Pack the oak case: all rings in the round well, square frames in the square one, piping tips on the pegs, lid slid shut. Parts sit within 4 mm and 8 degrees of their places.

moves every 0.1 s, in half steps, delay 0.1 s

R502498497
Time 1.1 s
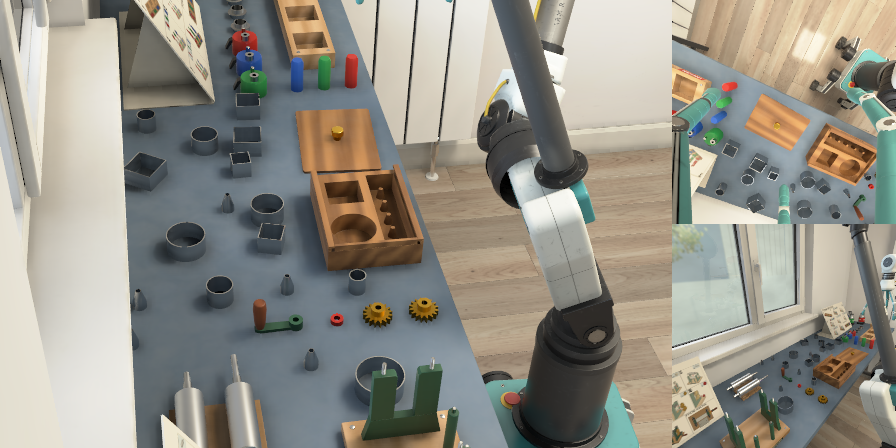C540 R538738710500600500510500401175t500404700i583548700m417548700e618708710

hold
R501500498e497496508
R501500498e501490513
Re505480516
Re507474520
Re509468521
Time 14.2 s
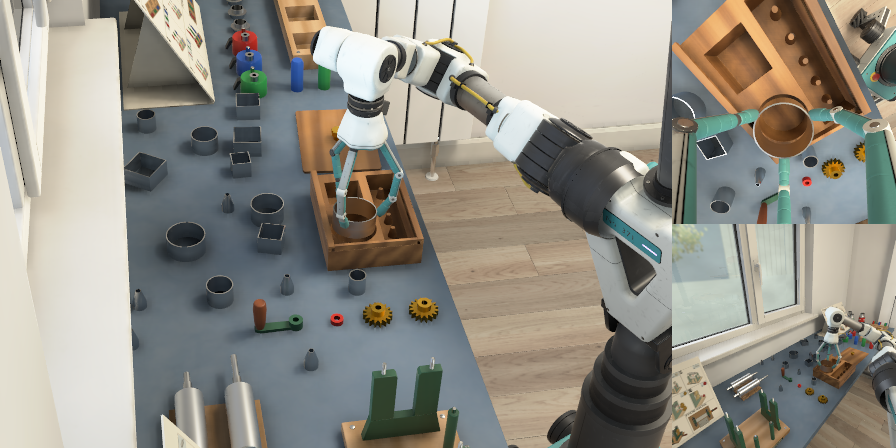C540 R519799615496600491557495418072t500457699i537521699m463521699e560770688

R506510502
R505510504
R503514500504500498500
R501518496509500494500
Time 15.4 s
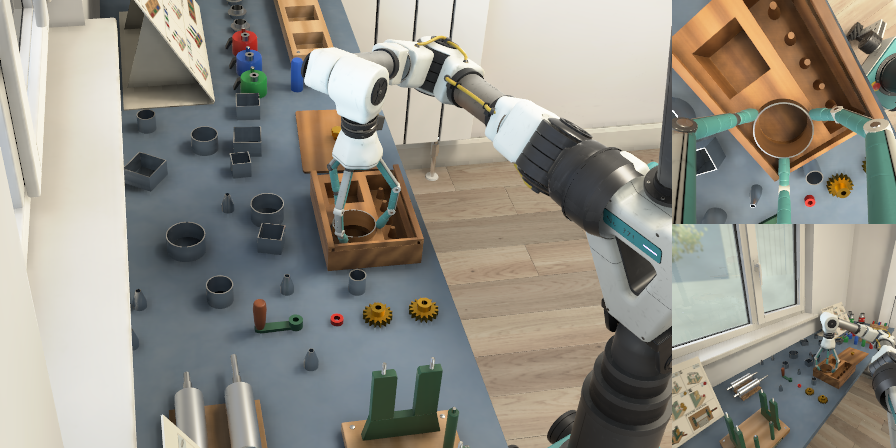C540 R519806615501600499557498418076t500456699i538522700m462522699e558767687

Rt500498500i502501500m498501500
Rt500497500i503502500m497501500
Rt500497500m497502500
Rt500497500
Ri502501500m498501500
Rt500498500m498501500
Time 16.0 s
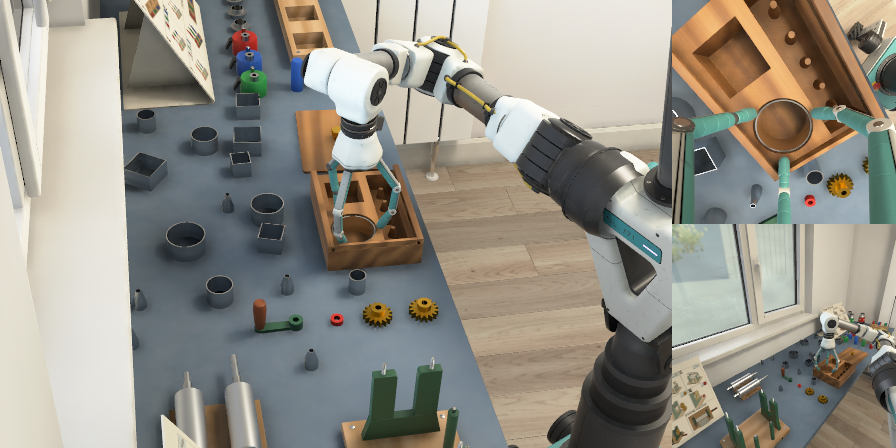C540 R518806615501600499557499418082t500452699i541523699m459524699e557767687

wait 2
R493480500
R478462499i501501501
R441460496
R406472496t500501500
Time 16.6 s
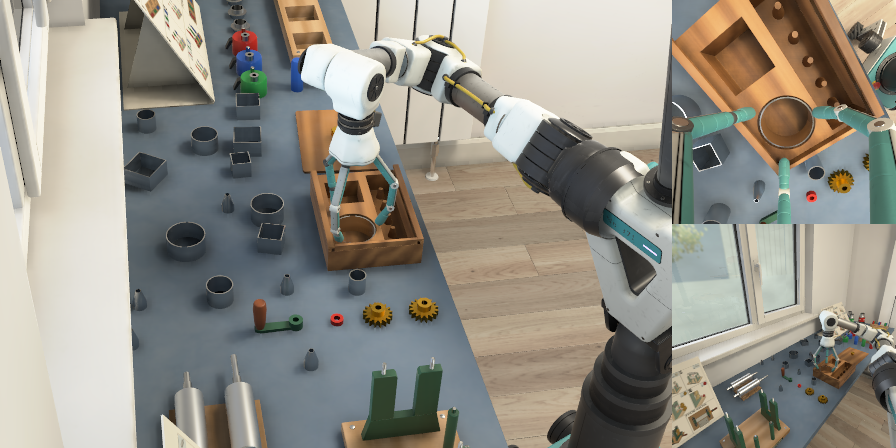C540 R515802615501600499557498418084t500452699i542524700m458525699e555765686

R380488495t500501501i499500500m500499501
R369496496502500501500m500499500
R368500495
R368502495
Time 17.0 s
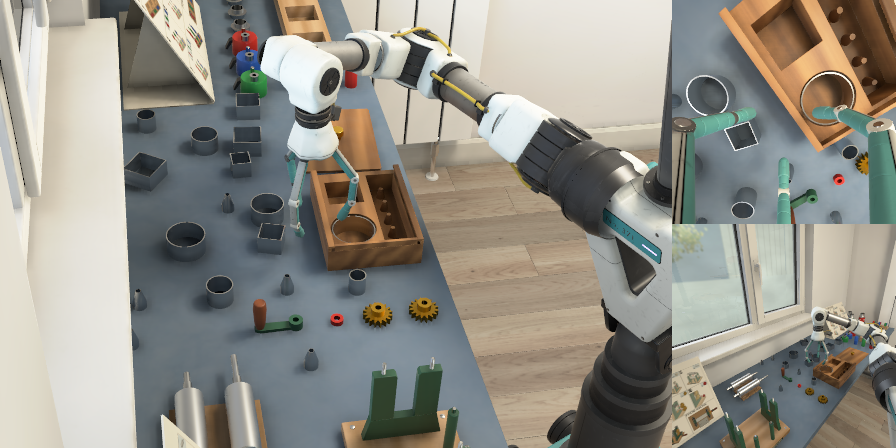C540 R495801614502600499557498418083t500452700i542524700m458524699e545758680

R368504495
R368502495
R368502495e438460442
R369502493502500504500e437458437
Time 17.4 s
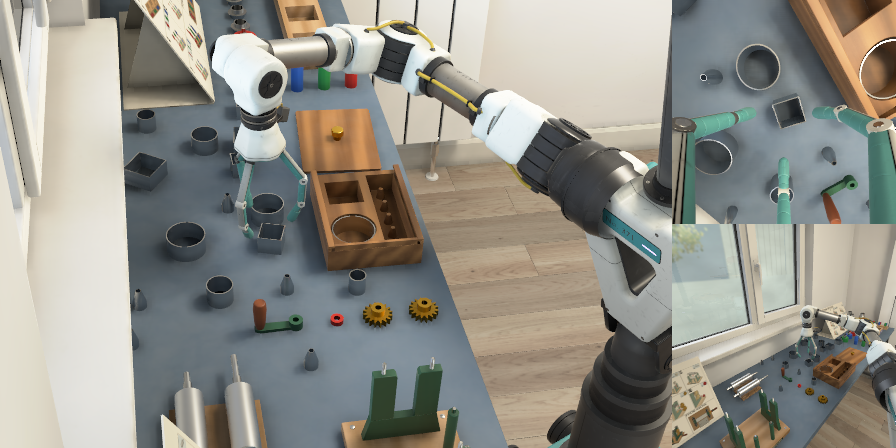C540 R472802613502600499557498418083t500452700i542524700m458524699e535750672

R367502492
R370502495
R388506495
R411510497e456470438
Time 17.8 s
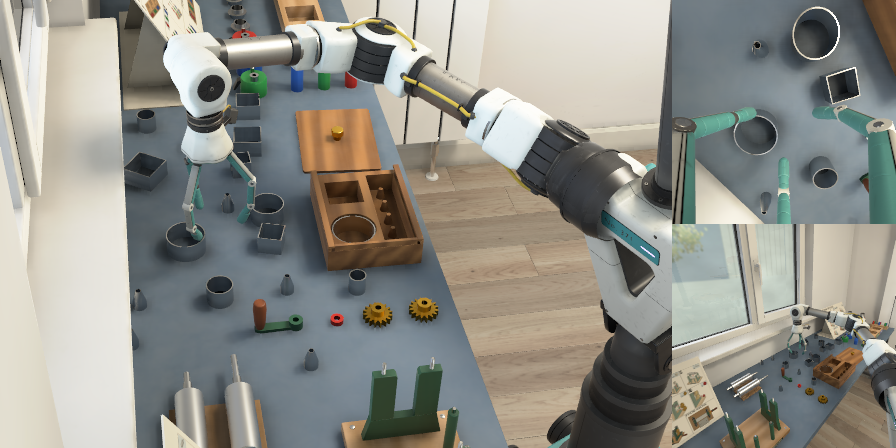C540 R451803612502600500557499418083t500452700i542524700m458524699e525743660

R445508497e472482460
Re488490479
hold
hold
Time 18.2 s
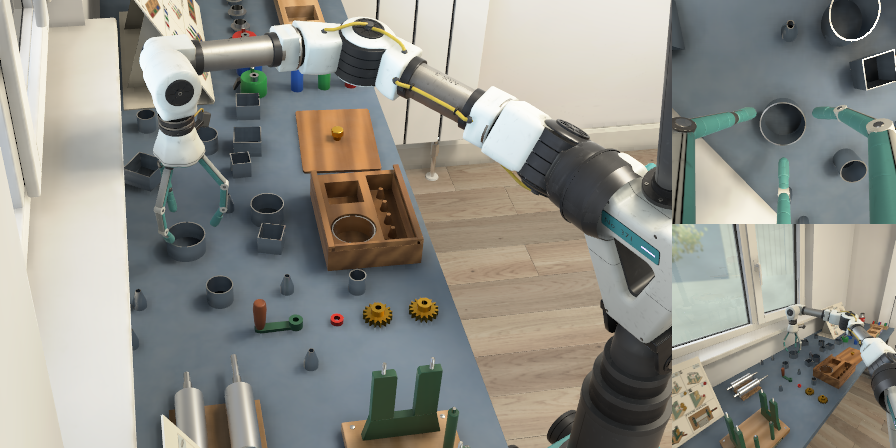C540 R444804612501600500557499418083t500452700i542524700m458524699e522741655

R503498500
hold
R503508500
R503526500500500503500
R504540498t500502500i498498499m503499500
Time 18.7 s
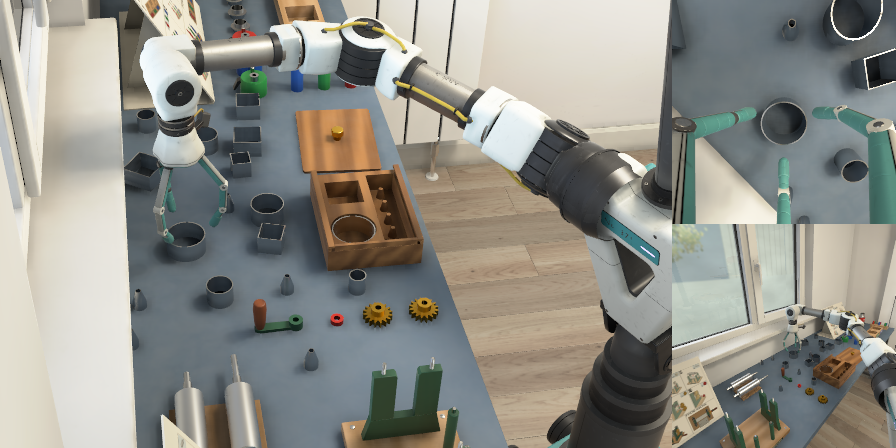C540 R443805611500600500557500418083t500452700i542524700m458524699e522741655

R503542500t500507499i492495498m509496499
R503530500t500502500i498499500m502499500
R503516500
hold
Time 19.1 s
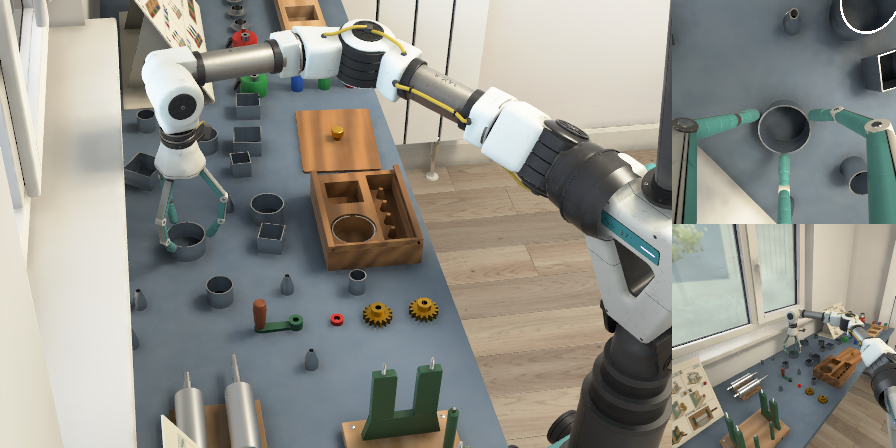C540 R443812611499600500557501418074t500456699i537522699m463521699e522743656

Rt500499500
Rt500505500i496497500m504498500
hold
Rt500505500i496497500m504498500
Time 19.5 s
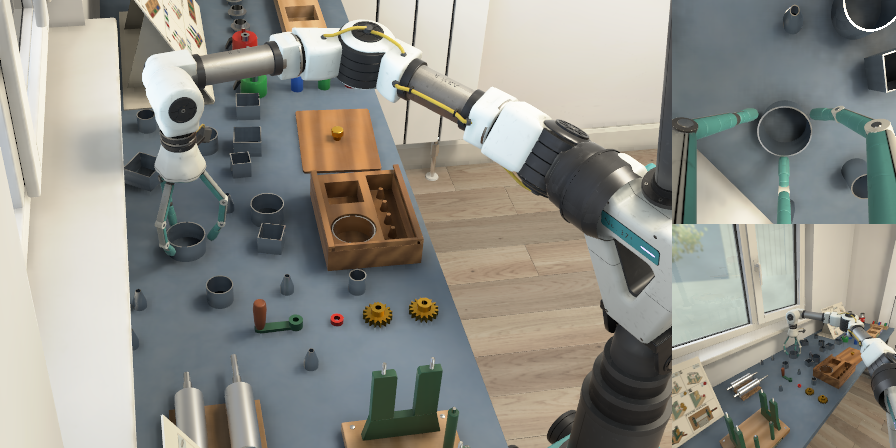C540 R443812611499600500557500418072t500458700i537521700m463521699e522743656

Ri497498500m503498500
Rt500507499i491495498m508495499
Rt500512497i484491496m515491497
Rt500514497i482490496m518490496
hold
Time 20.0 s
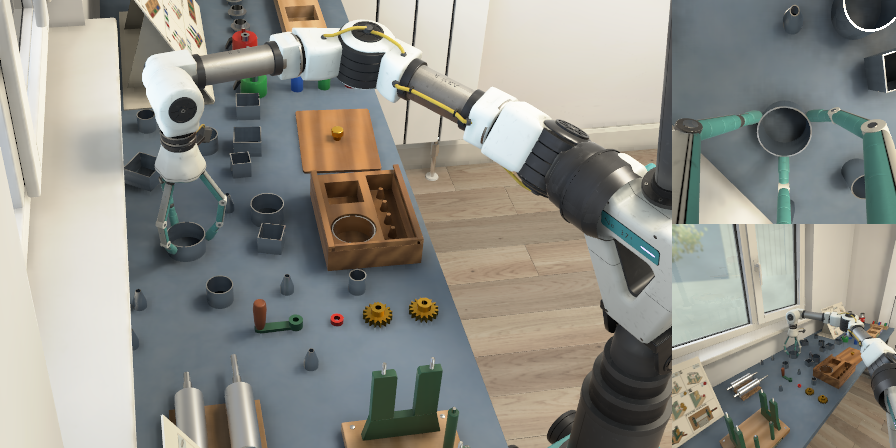C540 R443812611499600500557500418065t500462699i534520699m466519699e522743656

R506480499i483489496
R508454499
R527428500
R560412502497500500500
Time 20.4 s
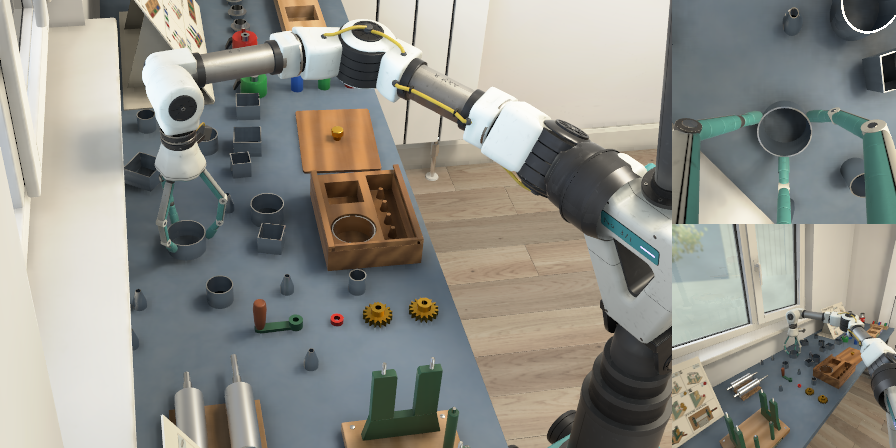C540 R444809612499600500557500418064t500462699i534520699m466519699e523741656

R596420503496500502500
R624438506
R639460507496500502500
R646476507494500501500
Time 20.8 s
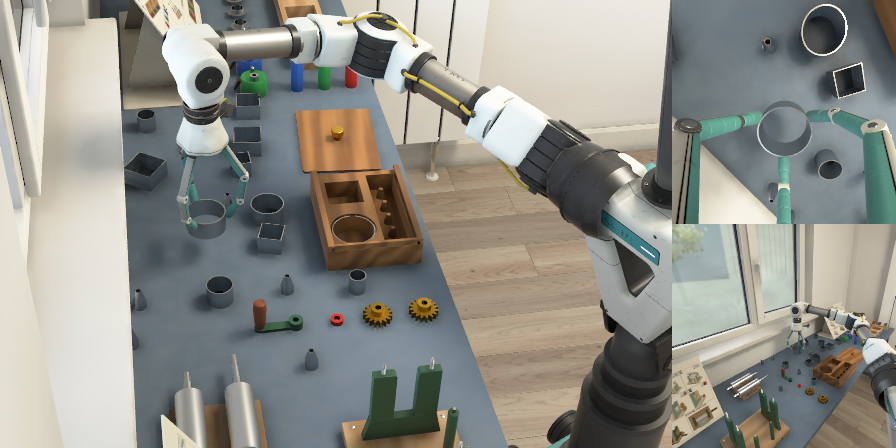C540 R458797612498600498557500418064t500462699i534519699m466519699e531745668

R649486507494500501500
R650488505494500501500
R650490505494500501500
R650490505494500501500e565578547
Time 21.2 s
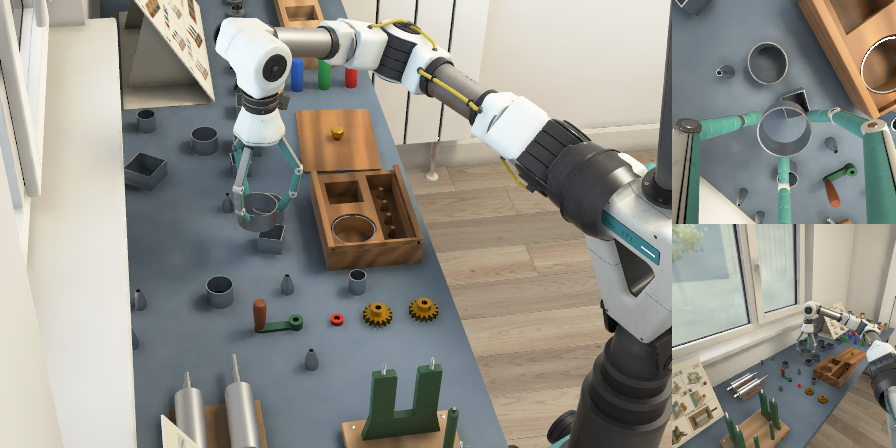C540 R481795613496600495557498418064t500462699i534519699m466519699e542757678

R650492508493500500500t500512498m518491496e565572537
R650494508e571554539
R639498507496500499500e573542539
R620506505e566530531
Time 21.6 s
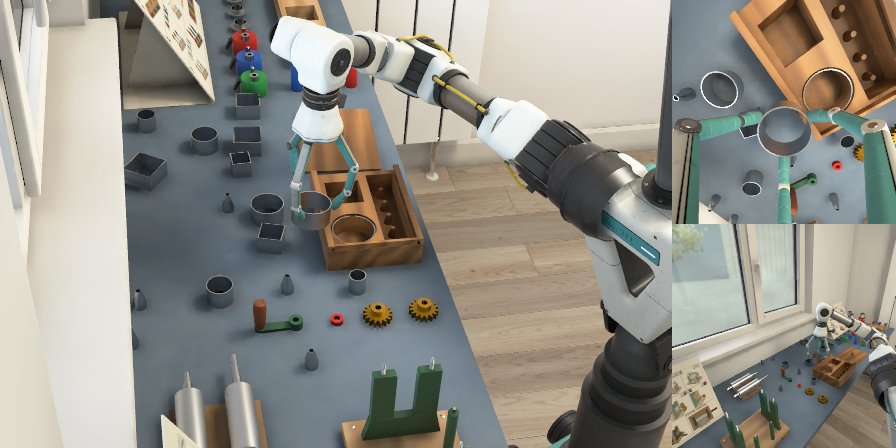C540 R505794615494600492557496418064t500462699i534519699m467520699e553768685

R586510504e551522522
R552506500
hold
hold
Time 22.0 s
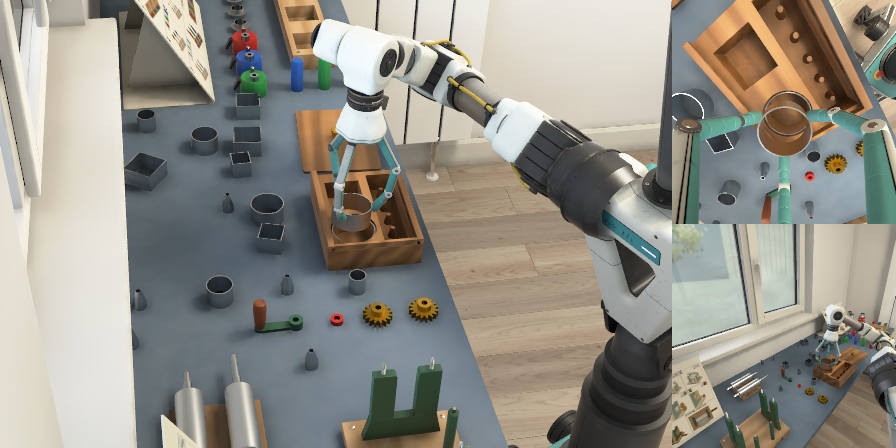C540 R518796615494599491557496418064t500462699i534519699m467520699e559770688

hold
hold
R501508498
R501520498
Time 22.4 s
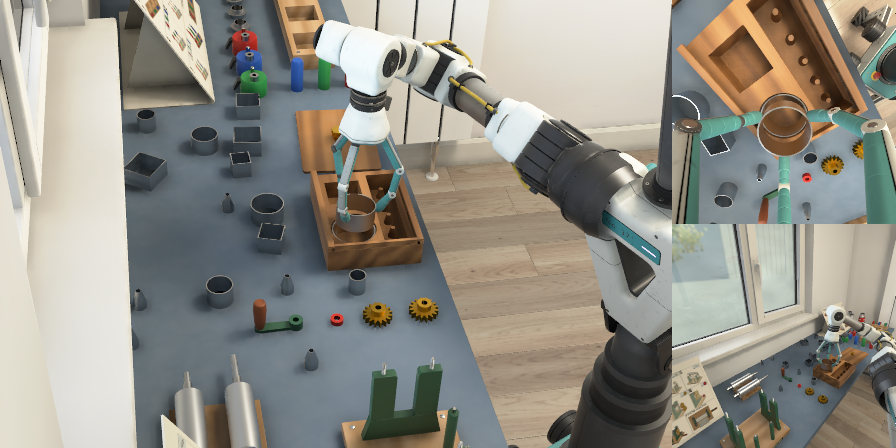C540 R519796615495599491557495418064t500462699i534519699m467520699e559770688

R501524498
R503520500
R504512501
R503510502
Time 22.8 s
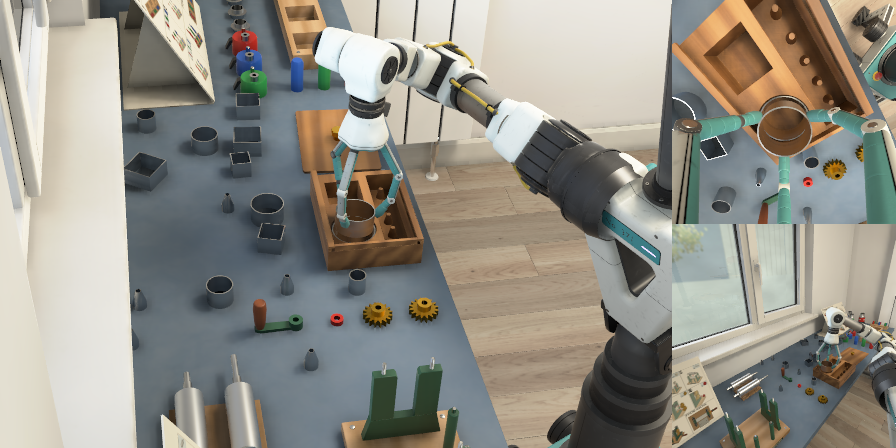C540 R519800615495599491557495418064t500462699i534519699m467520699e561772688

R505508504
R503510502
R503514500505500496500
R501516496509500494500
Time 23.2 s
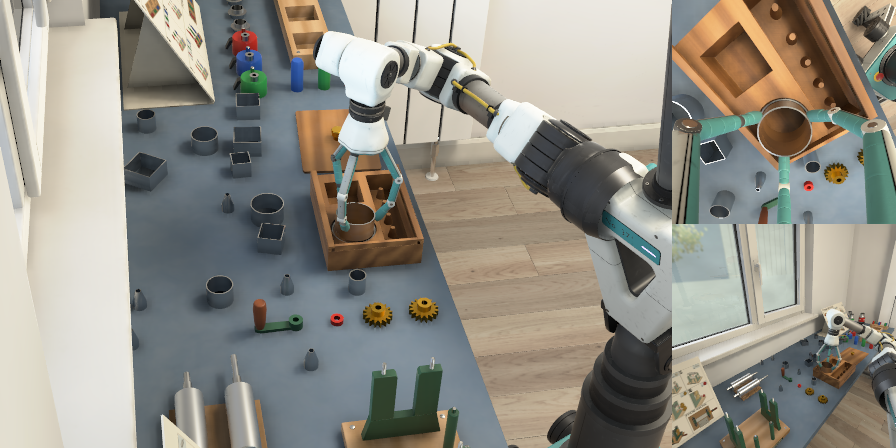C540 R519802616495599491557495418064t500462699i534519699m467520699e562773689

R499518492513500492500
R497516490513500492500
R498512493511500495500
Rt500509499i486493498m513493498
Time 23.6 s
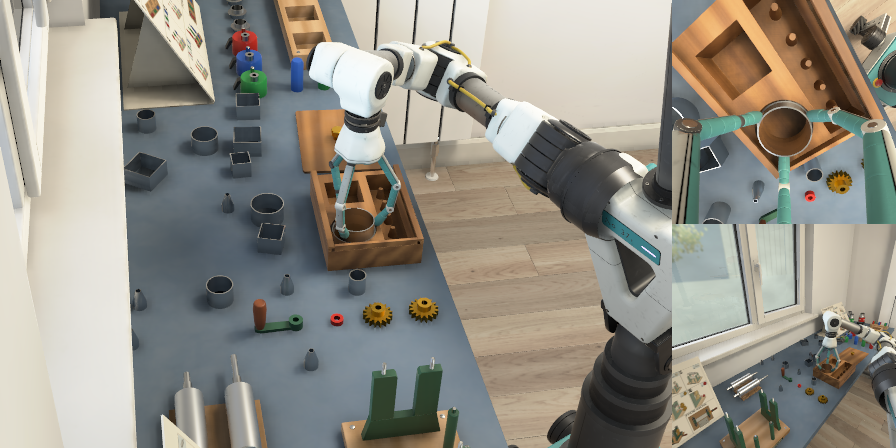C540 R518805615499600498557498418064t500462699i534519699m467520699e558769687

R502502497t500503499i495498499m505498499
Rt500499500i501500500m499500500
Rt500498500i501500500m499500500
Rt500498500i502501500m499501500
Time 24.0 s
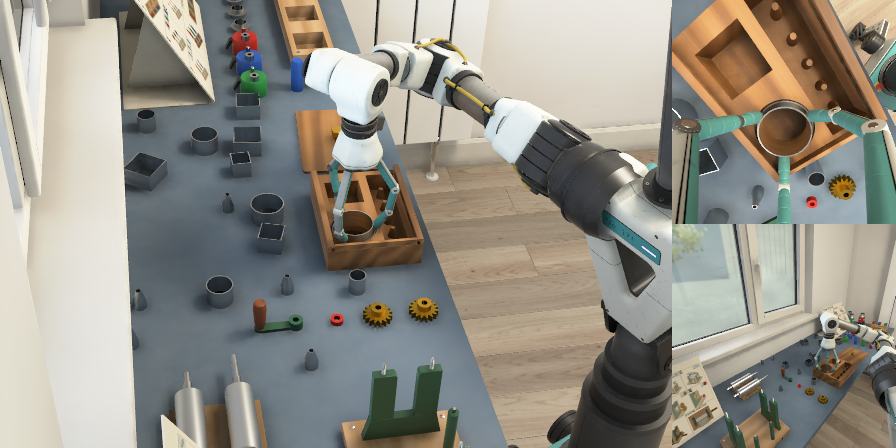C540 R518806615500600500557500418066t500461699i535520699m466520699e557768687

Rt500498500i503502500m498502500
Rt500498500m497502500
Rt500498500i504502500m496502500
Ri504503500m496503500
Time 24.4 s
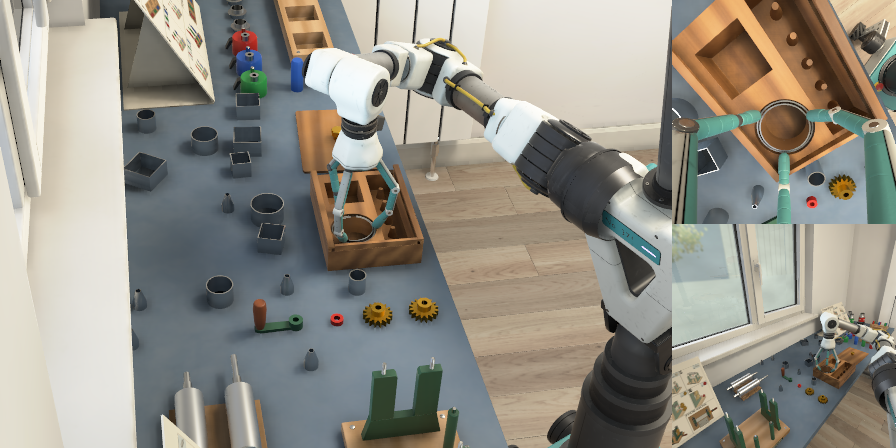C540 R518806615500600500557500418068t500459698i535520699m465520699e557768687

Ri505503500m495503500
Rt500498501i505503501m495503501
Ri506503501m495503501
Ri506504501m494504501
Ri506504501
hold
Ri507504501
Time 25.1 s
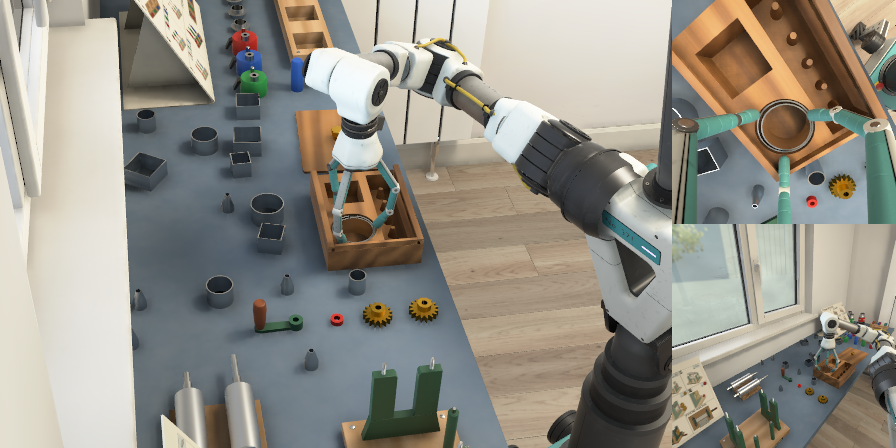C540 R518806615500600500557500418074t500457699i536520699m461523699e557768687

Rt500500499i507505501m499500500
R498490503
R486472509i508505501m500500501
R459462522i508505501m501499500
R425464539500500500500t500499501i498499500m502499500
R397476553i495497500
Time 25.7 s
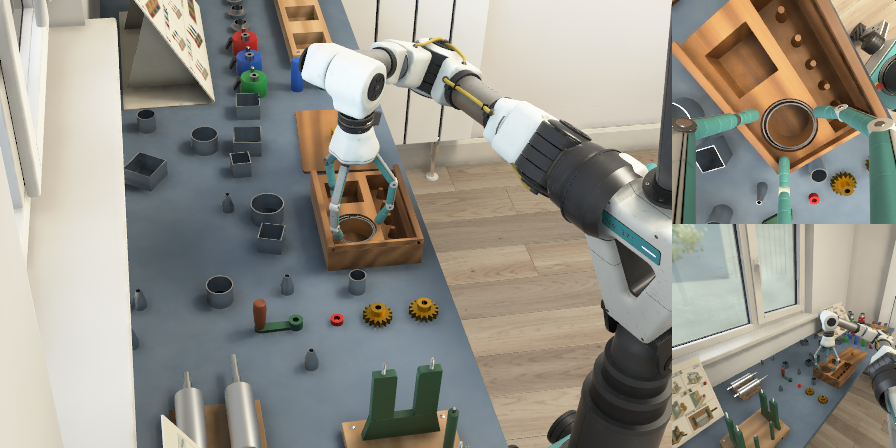C540 R514802617500600499557500418080t500457698i544525700m461523699e555767686

R382488560m501499500
R377496564
R375502563502500501500
R386512558
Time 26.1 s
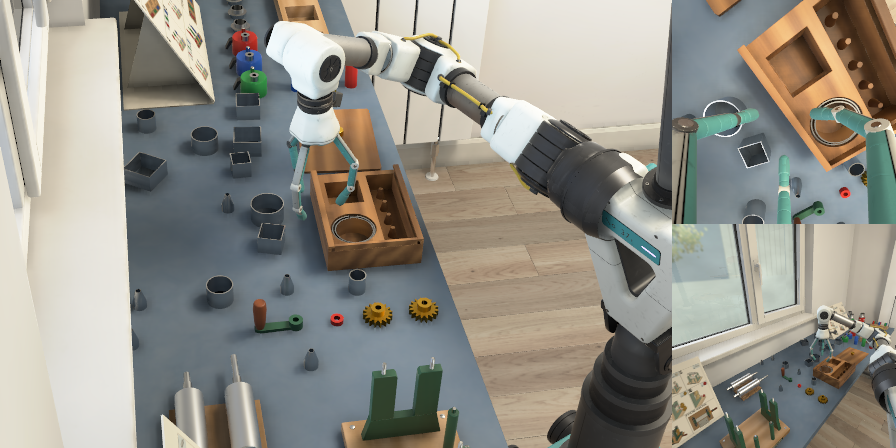C540 R495801626501600499557499418076t500456699i539522700m462522699e551764684

R406522548
R435524535
R466516520
hold
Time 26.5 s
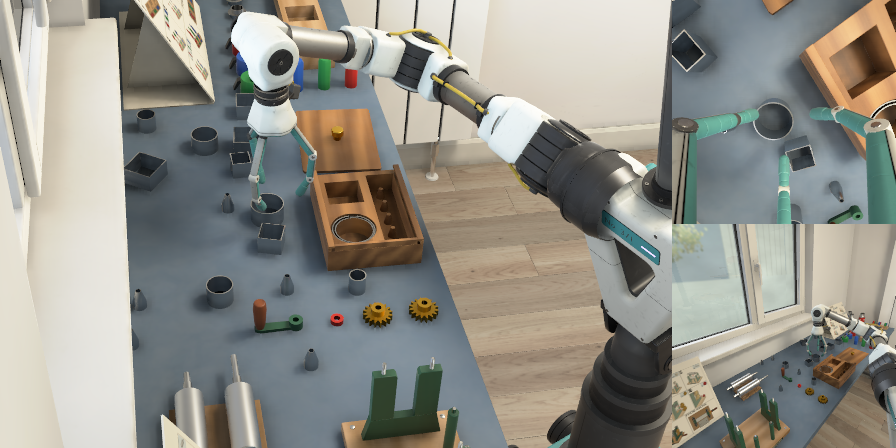C540 R480804634502600500557499418076t500456699i539522700m462522699e548762682

hold
hold
R503516500
R504532501500500503500t500502500i497499499m502499500e513506509
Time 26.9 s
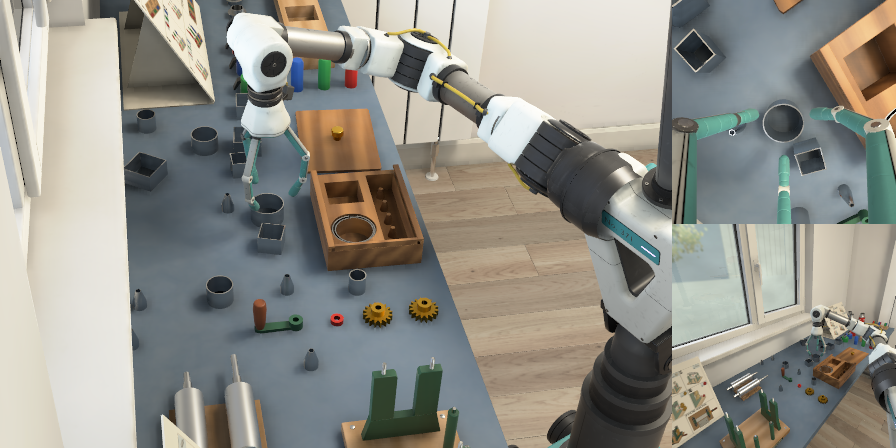C540 R479805635501600500557500418076t500456699i539522700m462522699e548762682

R504542501t500504500i495497499m504497500e514506508
R504538501t500508499i490494498m510494498e513502509
R503522500t500502500i498498500m503499500e508504503
Rt500497501i503502501m497502501e503502502
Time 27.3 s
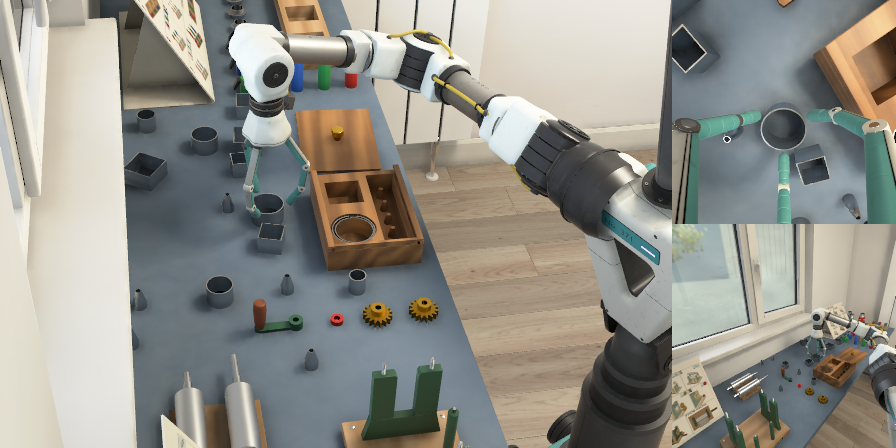C540 R479811635500600500557500418060t500463699i531518698m468518698e550763684

R503502500t500496501m495503501
Rt500503500i497499500m502499500
Rt500505500m504497500
Rt500505500i496497500
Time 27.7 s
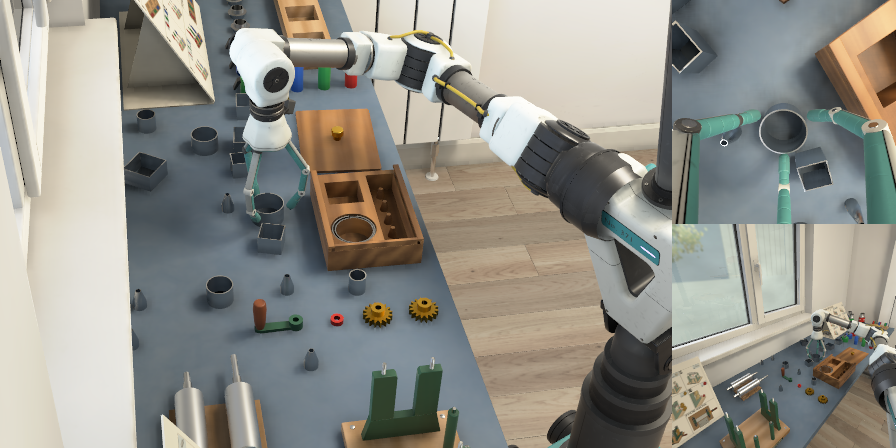C540 R479812635500600500557500418064t500461700i533519699m466520699e550763684

Rm502499500
Rt500507499i492495499m508496499
Rt500512497i486492496m514492496
R503492500t500514496i482490495m518490495
R504472498t500513497
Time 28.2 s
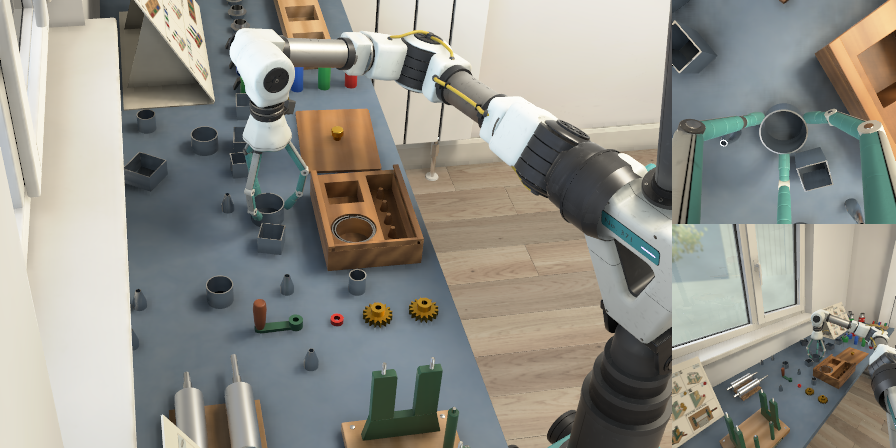C540 R479812635500600500557500418057t500466699i530518699m470518699e550763684

R508444496m517489496
R525418486496500502500
R548402478
R578410465493500502500
